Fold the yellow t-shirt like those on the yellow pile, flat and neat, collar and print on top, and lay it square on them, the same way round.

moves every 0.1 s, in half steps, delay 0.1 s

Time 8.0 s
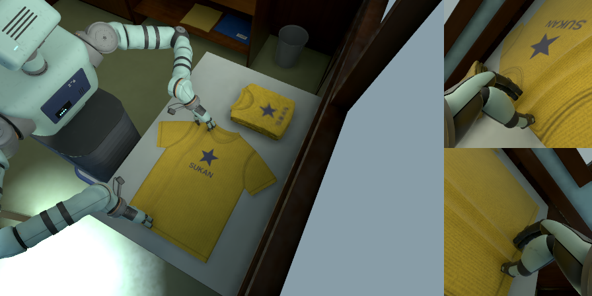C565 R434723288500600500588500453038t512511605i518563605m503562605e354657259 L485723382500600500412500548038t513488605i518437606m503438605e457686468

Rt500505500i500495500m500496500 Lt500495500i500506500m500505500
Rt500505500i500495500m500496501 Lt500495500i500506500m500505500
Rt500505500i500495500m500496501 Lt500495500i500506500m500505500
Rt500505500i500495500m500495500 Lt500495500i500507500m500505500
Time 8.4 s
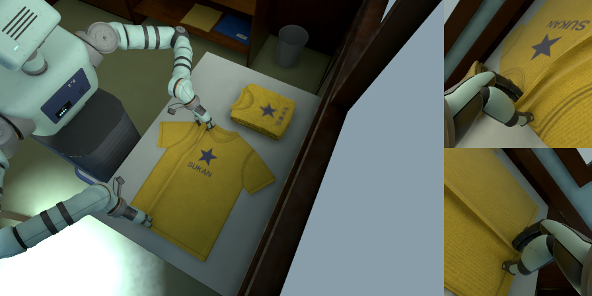C565 R434723288500600500588500453030t512515605i518558605m503558605e354657259 L485723382500600500412500548028t513484605i518443606m504444605e457686468

Rt500506500i500494500m500495500 L498504502t500494499i500507499m500505500
Rt500506500i500494500m500495500 Lt500494499i500507499m500505500
Rt500506500i500494500m500495500 Lt500494500i500506500m500505500
Rt500506500i500494500m500495500 Li500505500m500504500
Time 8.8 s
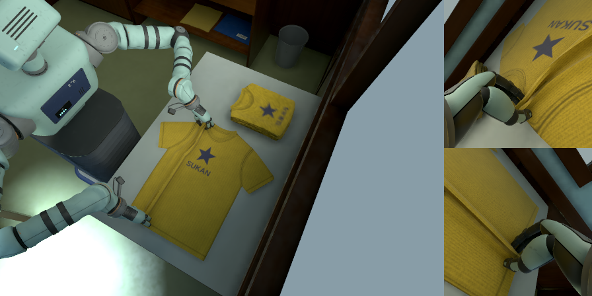C565 R434723288500600500588500453019t512520605i518552606m503552605e354657259 L485723383500600500412500548016t513479604i518450605m504450605e457686468

Rt500507500i500493500m500495500 Lt500496500i500506500m500505500
Rt500507500i500493500m500495500 Lt500494500i500507499m500505500
R496504500t500507500i500492499m500495500 Lt500494500i500507499m500505500
Rt500508500i500492498m500494500 L498502500t499493500i500507499m500505500
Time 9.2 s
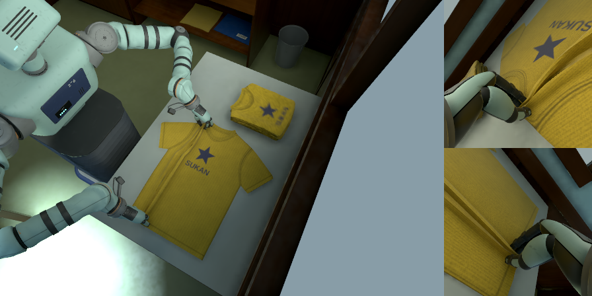C565 R434723288500600500588500453008t512525605i518546606m503546606e354657259 L485723383500600500412500548007t513476605i518456606m504455605e457686468

Rt500509499i500493498m500494500 Lt499497499m500505500
Rt500504498m500494499 L498504500m500505500
Rt501516495i498491496m500495497 Lt501479493i498511496m500505497
Rt503532486i497481490m501490494 Lt504464483i497520489m501509493
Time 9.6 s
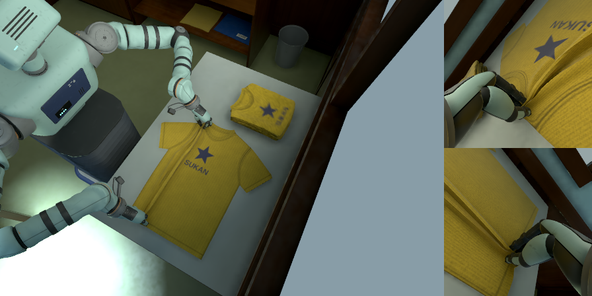C565 R434723288500600500588500453003t513526606i519542605m503542606e354657259 L485723383500600500412500548004t513475605i518459605m503460606e457686468

Rt506545474i496473483m502486491 Lt507454472i497527482m501513490
Rt507547470i496470480m502485490 Li498528482m502513491
hold
Lm501514491
Lt507456472i496529481
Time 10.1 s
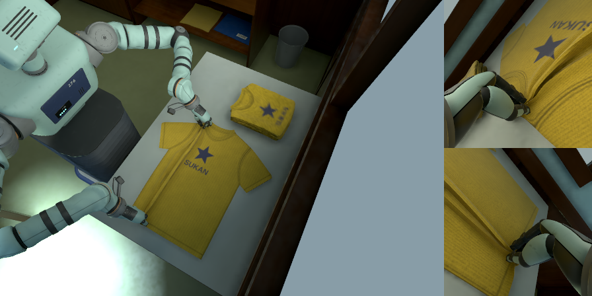C565 R434723288500600500588500453001t513528605i518542605m503542605e354657259 L484723383500600500412500548000t513472605i518459605m504459605e457686468

R500506498 Lm501515491
Lt507455472m501515491
hold
hold
R498504500
Lt506455471m501516490
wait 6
R500506500
hold
hold
R498504498
hold
hold
hold
R502498498 L502498500
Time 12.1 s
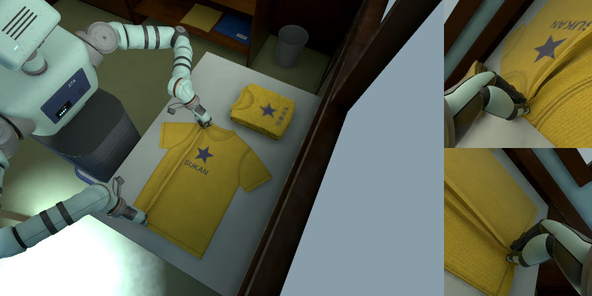C565 R434723288500600500588500453001t513528605i518542605m503542605e354657259 L484723383500600500412500548000t513472605i518459605m504460605e457686468

R504490498 L504490498
R506478497 L508478495
R510466495 L510464495500498498500
R513458493 L513456495
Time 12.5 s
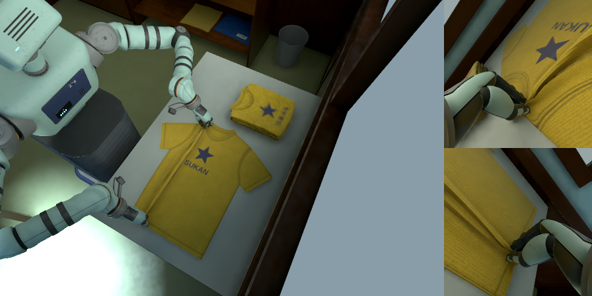C565 R435721288500600500588500453001t513528605i518542605m503542605e354656259 L486721382500600500412500548000t513472605i518459605m504459606e458685468

R519452490500502500500 L519454490
R525452485 L525454487
R530454483 L531454485
R532456482 L532454482
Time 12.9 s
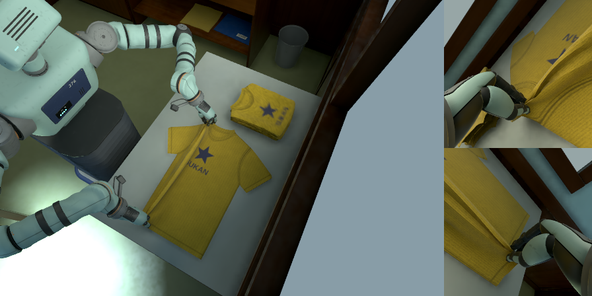C565 R439712285500600500588500452001t513528605i518542605m503542605e355651259 L490712380500600500412500547000t513472605i518459605m504459606e461680464

R532456482 L532454482
R534454480 L535454484
R534454480 L535456484
R532456482 L532456482
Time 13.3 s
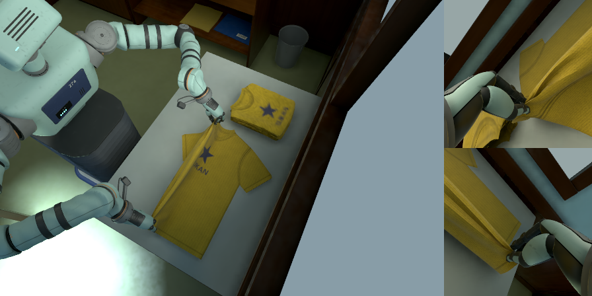C565 R447702281499600500588501452001t513528605i518542605m503542605e359648261 L498702376500600500412500547000t513472605i518459605m504459606e464675459

R532454482 L532454482
R530454483 L533454484
R530454483 L533456484
R532454482 L530456483
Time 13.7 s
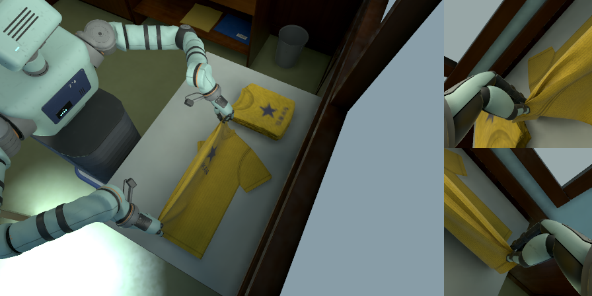C565 R455693277499600500588501452001t513528605i518542605m503542605e363645262 L506693372500600500412500547000t513472605i518459605m504459606e467671452

R532456482 L530454483
R530456483 L530456483
R529458485 L531458485
R525464485 L525462487
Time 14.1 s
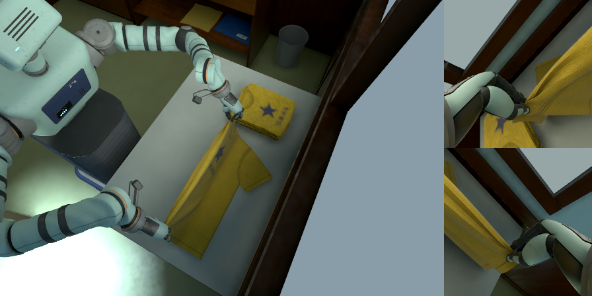C565 R462684273499600501588501452001t513528605i518542605m503542605e369641265 L513684367500600500412500547000t513472605i518459605m504459606e468666444

R521470490 L521470490
R515476492 L513478493
R510482495 L508482495
L504490500
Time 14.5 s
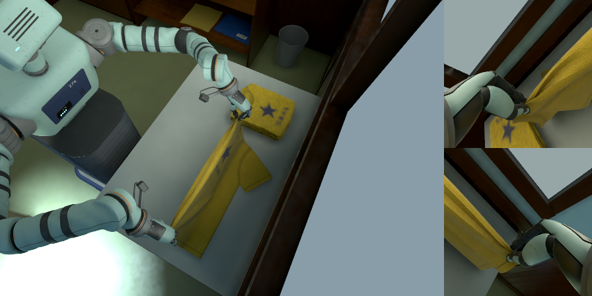C565 R467677270499600500588501452001t513528605i518542605m503542605e373639268 L518678365500600500412500547000t513472605i518459605m504459606e469662439

R498496500
hold
R498498500500500498500
hold
hold
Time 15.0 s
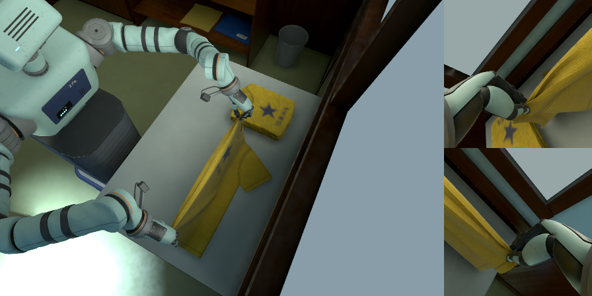C565 R468677269500600500588500452001t513528605i518542605m503542605e373639268 L519677364500600500412500547000t513472605i518459605m504459606e469662438

R496496502
hold
hold
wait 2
R496504502 L494502503
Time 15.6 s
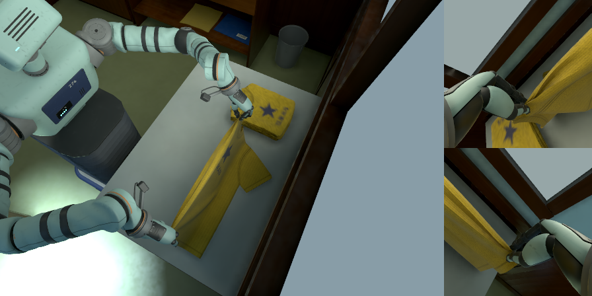C565 R468677269500600500588500452001t513528605i518542605m503542605e373639268 L519677364500600500412500547000t513472605i518459605m504459606e469662438

R492510505 L490510503
R487518507 L485518508500502500500
R481524510500498500500 L481524510
R477524512 L477524512
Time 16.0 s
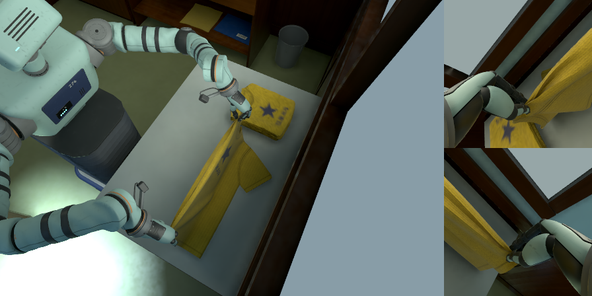C565 R467680270500600500588500452001t513528605i518542605m503542605e372640267 L518680365500600500412500548000t513472605i518459605m504459606e469663440

R475522513 L475522513
R473518513 L473518515
R471518515 L471516515
R470516517500500502500 L469518515
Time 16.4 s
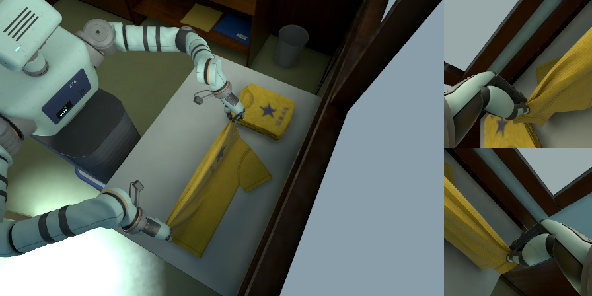C565 R462685273500600500588500453001t513528605i518542605m503542605e368642265 L513685368501600500412501548000t513472605i518459605m504459606e468667445

R468516518 L470516517500500502500
R468514518 L468512520
R468510518500500500500 L468510518
R473506513 L473506515
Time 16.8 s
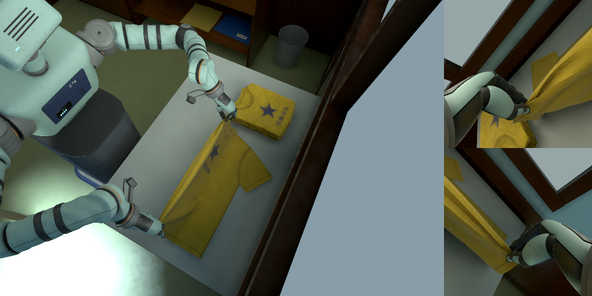C565 R455689276500600500588500453001t513528605i518542605m503542605e363643263 L506689371500600500412500548000t513472605i518459605m504459606e467669451

R481502510 L481502510
R488498505 L490498505
L496498502
hold
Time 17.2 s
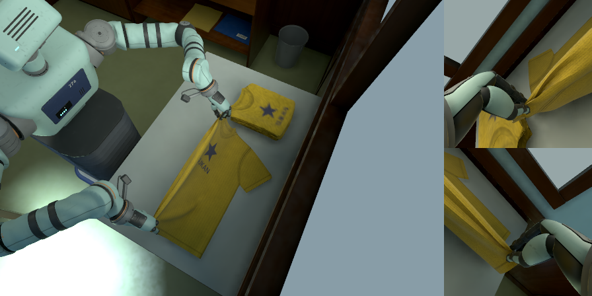C565 R451691279500600500588500453001t513528605i518542605m503542605e360643262 L502691373500600500412500548000t513472605i518459605m504459606e466669455

hold
hold
R498498502
hold
hold
R498496500
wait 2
R494504503 L494502503
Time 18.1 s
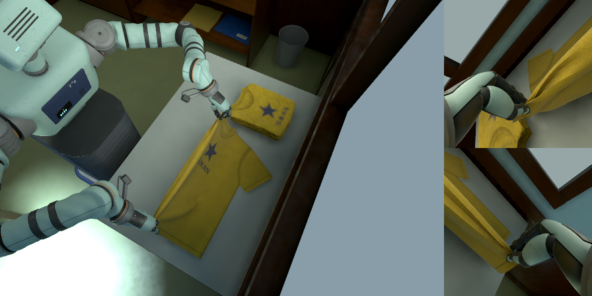C565 R451691279500600500588500453001t513528605i518542605m503542605e360643262 L502691373500600500412500548000t513472605i518459605m504459606e466669455

R492512505 L490510505
R487520507 L487520507
R483526510i495470480 L483528510
R477530512 L477530512
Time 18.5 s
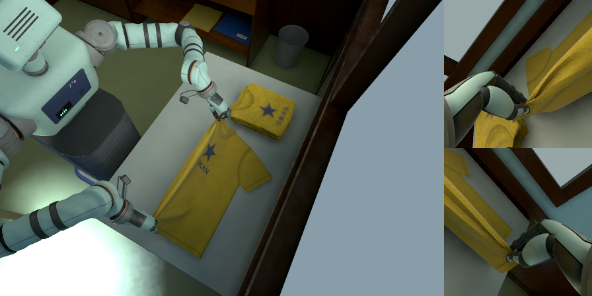C565 R449695280500600500588500453001t513528605i518542605m503542605e360644261 L500694374500600500412500548000t513472605i518459605m504459606e466670456

R471532515 L471532515
R466530518 L466530518
R460528520 L462526520
R458524523 L460522522e486518524
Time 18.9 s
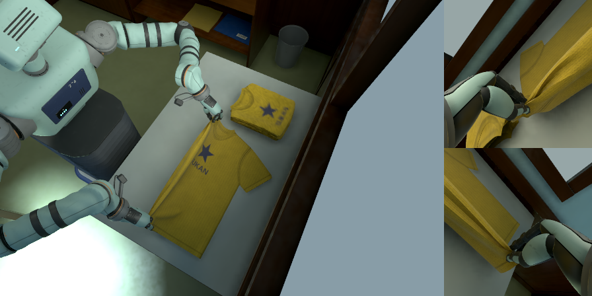C565 R443702283500600500588500453001t513528605i518542605m503542605e357646260 L494702378500600500412500548000t513472605i518459605m504459606e463674461

R458522521 L458522523
R460522520 L458524523i495529480
R460526522 L460524522
R460526520 L462526520
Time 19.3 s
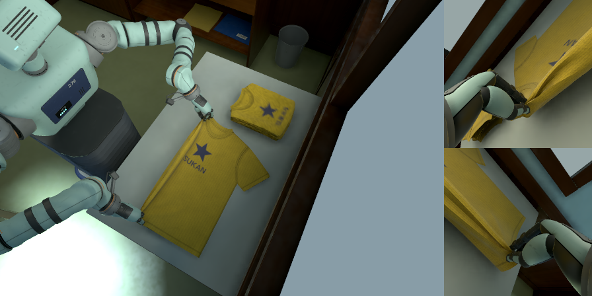C565 R434708288500600500588500453001t513528605i518542605m503542605e352648259 L485708383500600500412500548000t513472605i518459605m504459606e460676467

R462528520 L462528520
R464530520 L464528520
R466530518 L466530518
R469528515 L471528515
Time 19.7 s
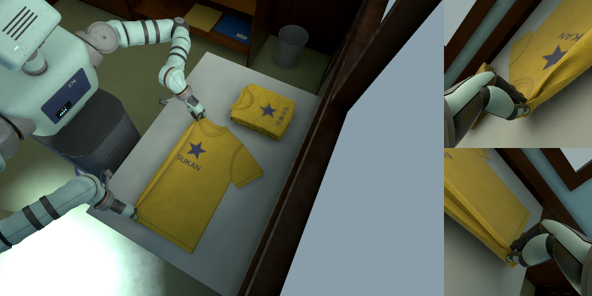C565 R426715292500600500588500453001t513528605i518542605m503542605e349650258 L477714387500600500412500548000t513472605i518459605m504459606e457678472

R475526513 L477526512
R483520510 L481520510
R488512505 L487512507
R492504503
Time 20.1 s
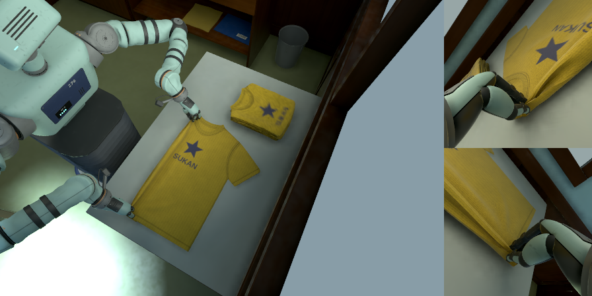C565 R422720294500600500588500453001t513528605i518542605m503542605e348653258 L473720389500600500412500548000t513472605i518459605m504459606e455681475

hold
hold
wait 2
Rt506541475i496474484m501489492 Lt505459476i496524485m501512492
Rt502519492i499495497m500505499 Lt502481492i499504497m500494499
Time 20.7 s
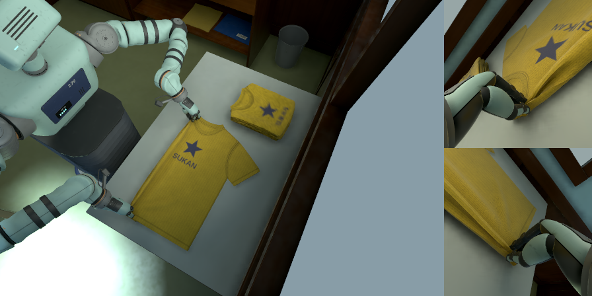C565 R421721295500600500588500453001t513528605i518542605m503542605e348653258 L473721389500600500412500548000t513472605i518459605m504459606e454681476

Rt500488499i500521501m500523500 Lt500511500i500478502m500476501
Rt500476499i500528500m499526500 Lt500524500i500472501m500474501
Rt500470500i499528499m500521500 Lt499530499i499472498m500478499
Rt500482499m500513499 Lt499517500i499483498m500486499
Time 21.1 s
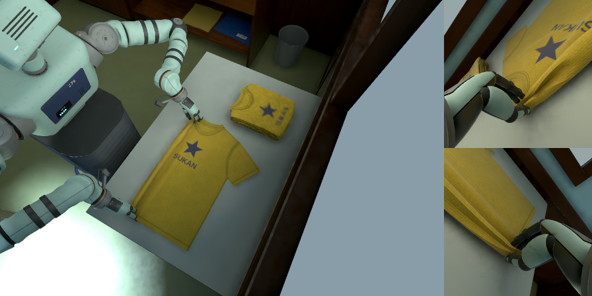C565 R421721295500600500588500453026t513521604i518558607m503561606e347653258 L473721389500600500412500548026t513479605i518442607m503440607e454681476

Rt500494500i499506499 Lt500506499i500493499
Ri500501500m500503500 Lt500499500m500497500
Rt500501500 Lt500499500
Li500501500
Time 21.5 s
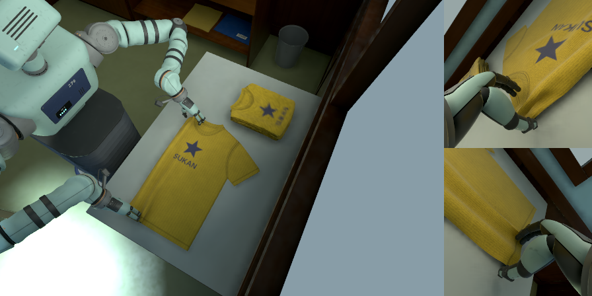C565 R421721295500600500588500453056t513505604i518574605m503574605e347653258 L473720389500600500412500548056t513495604i518426605m503426605e454681476

Rt500501500
R498496502 L498496500
hold
R500494500
L498494502
R498492500 L498492502
L498490500
R498492502 L498490500
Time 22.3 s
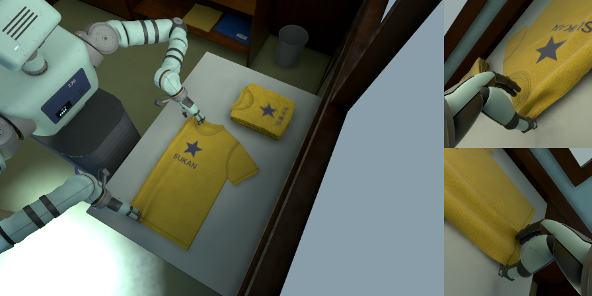C565 R422720295500600500588500453056t513505604i518574605m503574605e347653258 L473720389500600500412500548056t513495604i518427605m503426605e454681476

R498492502
R498494500
hold
hold
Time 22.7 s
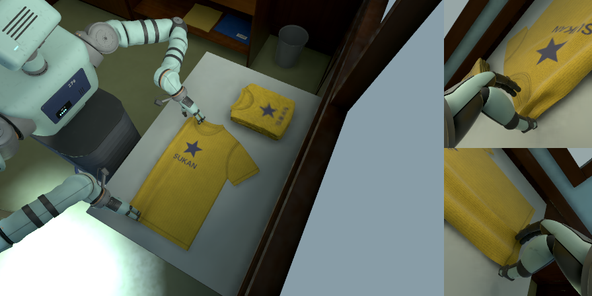C565 R421719295500600500588500453056t513505604i518574605m503574605e347653258 L473719389500600500412500548056t513495604i518427605m503426605e455680476

R500486500 L500486500
R504476500 L504474498
R510468497 L510468495
R515466492 L515466490
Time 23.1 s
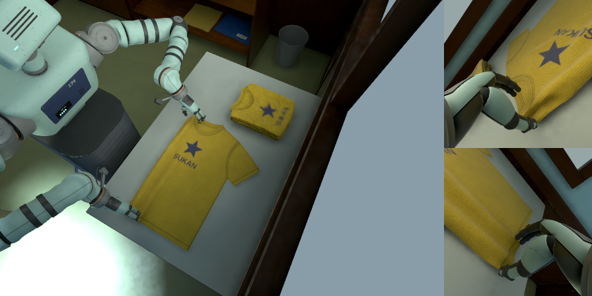C565 R422716294500600500588500453056t513505604i518574605m503574605e347651258 L473716389500600500412500548056t513495604i518427605m503426605e455679475

R529470487 L526470483
R540476482 L538476476500500498500
R552480476 L547482471
R557486472 L553486468
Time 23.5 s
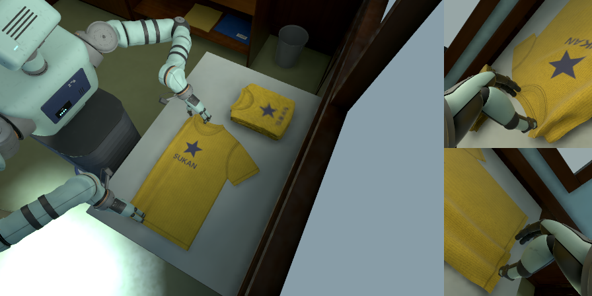C565 R430711291500600500588500453056t513505604i518574605m503574605e349649258 L481710384500600500412500548056t513495604i518427605m503426605e458677471

R557490472 L555490470
R555494472 L555494470
R555498470500500498500 L555500470
R555504470 L555504470
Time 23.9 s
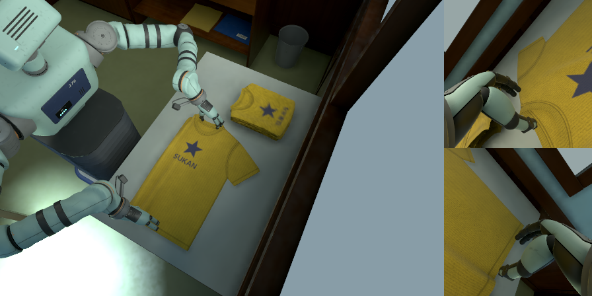C565 R443710284499600500588501453056t513505604i518574605m503574605e356650260 L493709377500600501412500548056t513495604i518427605m503426605e462678463

R551510472 L551510472
R548516475 L548514475
R534522480 L536520482
R523524488 L523524488
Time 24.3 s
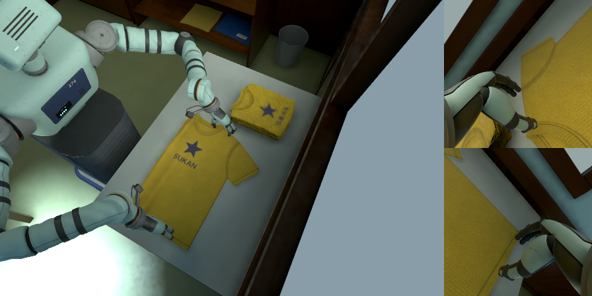C565 R454713278499600501588501453056t513505604i518574605m503574605e364653262 L504712371500600500412499548056t513495604i518427605m503426605e463681454

R512522495 L511524493
R504520498 L506520497
R500510498 L500510500
hold
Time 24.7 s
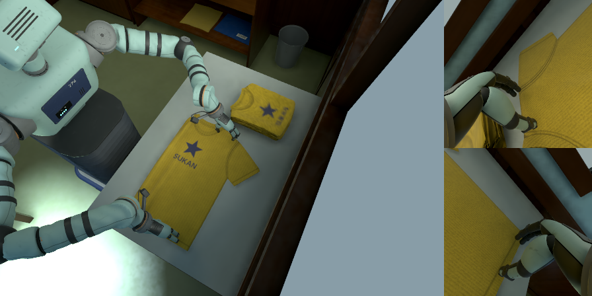C565 R457718276500600500588500453056t513505604i518574605m503574605e367657263 L507718370500600500412500548056t513495604i518427605m503426605e463684452

R498498502 L498498502
hold
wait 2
R498500500 L498500500
R498510500 L498510500
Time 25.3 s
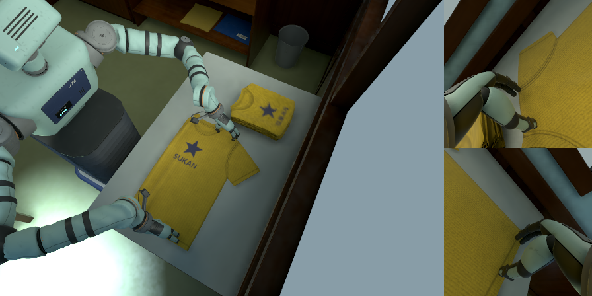C565 R457718277500600500588500453056t513505604i518574605m503574605e367657263 L507718370501600500412500548056t513495604i518427605m503426605e463684452

R498516502 L498516502
R498518502 L498518502
R498516500 L498516500
R498514500 L498514500
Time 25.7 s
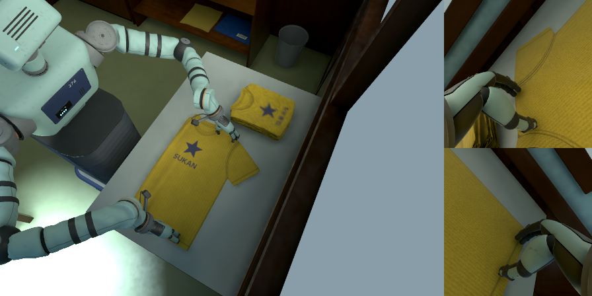C565 R457722277500600500588500453056t513505604i518574605m503574605e367659263 L507722370500600500412500548056t513495604i518427605m503426605e462686452

R498510500 L498510500
R498510500 L496510500
Rm500499500 L498510500
R498508500 L500508500
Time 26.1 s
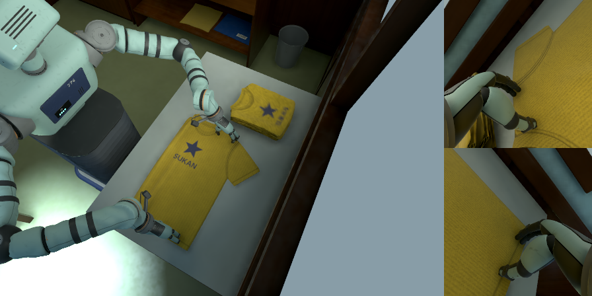C565 R457723277501600500588499453056t513505604i518574605m503574605e368661263 L507723370501600500412501548056t512494604i518426605m503426605e462687451

hold
L498506500
Ri500499500m500499501
Lt501501500
hold
Rm501498501
Rt500499500
Rt500503500i500497500m500497501 Lt501497500i500503500m500503500
Rt500505500i500495500m500495500 Lt501494500i500506500m500505500
Ri500495500 L498504500
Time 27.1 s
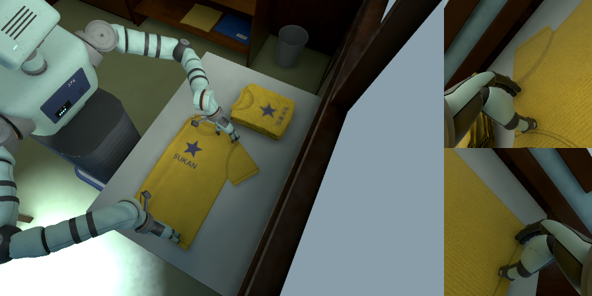C565 R457723276501600500588499453056t513505604i518573605m503574605e368661263 L507723370501600500412501548055t512495604i518427605m503426605e462687451

R498506500t500506500i500495500m500495500 Lt500494500i500505500m500505500
Ri500495500m500495500 L500504500t500494500i500505500m500505500
Rt500505500i500495500m500495500 Li500505500m500505500
Rt500505500i500495500m500495500 Lt500495500i500505500m500505500
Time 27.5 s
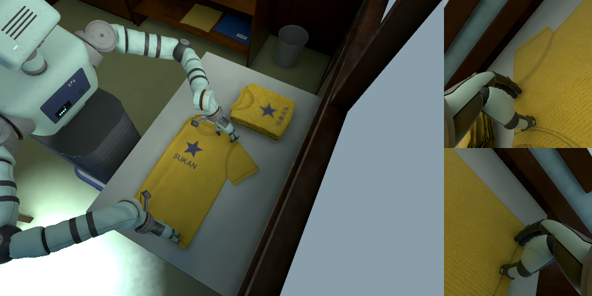C565 R457723277501600500588499453048t513508604i518569605m503569605e368661263 L507723370501600500412501548046t512491604i518432605m503432605e462687451

Rt500505500i500495500m500496500 Lt500495500i500505500m500505500
Rt500505500i500495500m500496500 L498506502i500505500m500505500
R498508500t500505500i500495500m500496500 Lt500495500i500505500m500505500
Rt500505500i500495500m500496500 Li500505500m500505500
